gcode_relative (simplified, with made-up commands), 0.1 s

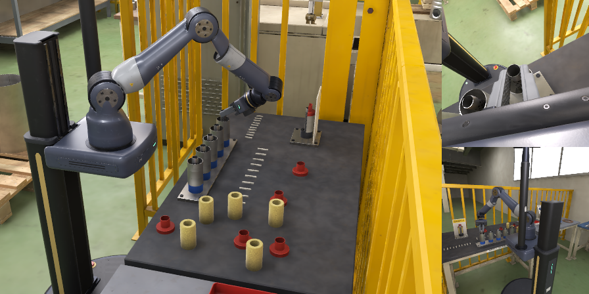R 368 316 147, -79 21 -57, 26 97 0, 18. Base. Camera 813 -1412 908, -23 86 -45, 97 26 0

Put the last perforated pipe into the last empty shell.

G91 G1 X-0.7 Y-0.1 Z-4.1 A0.0 B0.0 C0.0 S0.3
